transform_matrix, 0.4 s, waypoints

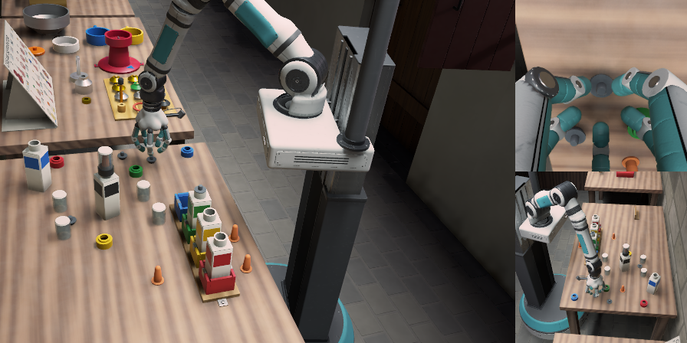R 487 -202 61, 0 0 -100, 62 78 0, 42, tips 0 -29 147, 28 -9 146, 17 23 147, -17 23 147, -28 -9 147. Base. Camera 395 1407 1093, -14 -81 -56, -99 9 11
matrix: -0.781 0.624 0.004 0.487 0.624 0.781 -0.002 -0.202 -0.004 0.001 -1.000 0.061; gripper: 0.042; thumb: 0.000 -0.029 0.147; index: 0.028 -0.009 0.146; middle: 0.017 0.023 0.147; ring: -0.017 0.023 0.147; little: -0.028 -0.009 0.147
base: 0.000 0.000 0.000

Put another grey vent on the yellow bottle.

matrix: -0.781 0.624 0.003 0.487 0.624 0.781 -0.003 -0.202 -0.004 0.000 -1.000 0.042; gripper: 0.030; thumb: 0.000 -0.022 0.147; index: 0.023 -0.007 0.146; middle: 0.014 0.018 0.147; ring: -0.013 0.018 0.147; little: -0.022 -0.007 0.147
